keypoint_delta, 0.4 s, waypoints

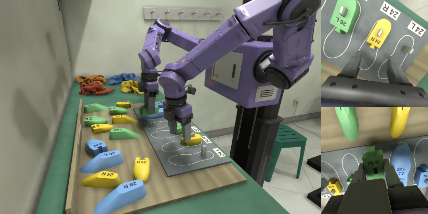R -45 326 773, -2 100 -1, -33 0 94, 44. L 71 351 599, 15 98 11, 60 0 -80, 60. Base. Camera 1249, 0 38 92, 100 -1 0

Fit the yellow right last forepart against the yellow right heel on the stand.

R604507526501500511507499492 L405514417504499564444499468 B500500500
